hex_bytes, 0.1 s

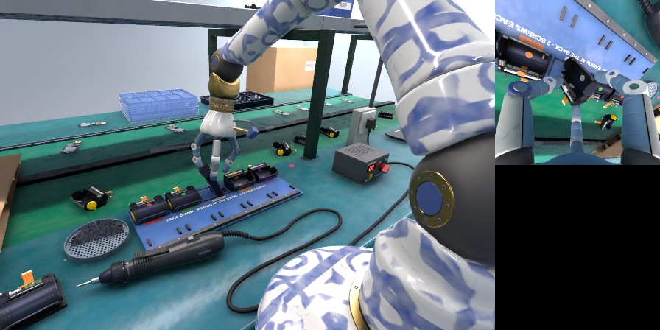R -78 309 599, -13 98 -14, -82 -19 -55, 60, tips 0 -34 145, 36 18 147, -36 18 146. Base. Camera 399, 1 44 90, 100 -3 0

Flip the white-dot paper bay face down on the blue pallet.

8497EB80472480B807AE6800800800800800800800800800800800800
